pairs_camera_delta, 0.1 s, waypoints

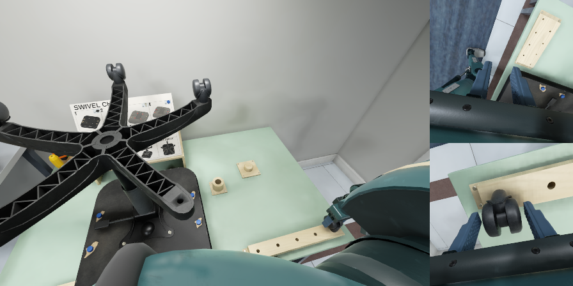R 466 307 699, 0 72 70, -97 17 -17, 66. L -501 385 220, 0 72 69, -38 -64 67, 30. Base. Head -22 44. Camera 766, 0 -72 -69

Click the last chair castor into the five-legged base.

R: position x=+1 y=+12 z=+10 rotation rx=+0.1 ry=+0.0 rz=-0.2 | L: position x=+0 y=+0 z=+0 rotation rx=-0.2 ry=+0.4 rz=+0.4 | base forward=+0 left=+0 turn_left=+0.0 | head pan=+0.1 tilt=+0.1
